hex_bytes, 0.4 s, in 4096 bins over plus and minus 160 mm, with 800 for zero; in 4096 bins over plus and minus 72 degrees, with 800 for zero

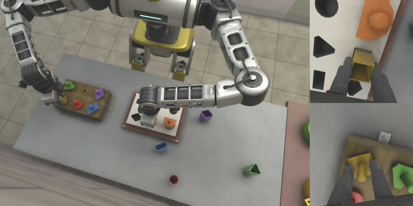R -419 820 353, 0 100 0, -20 0 98, 27. L -36 816 261, 0 100 0, -27 0 -96, 28. Base. Camera 895, -3 93 37, 100 3 0

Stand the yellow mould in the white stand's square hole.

801800804800800800EC08008008008008008009D1800800800
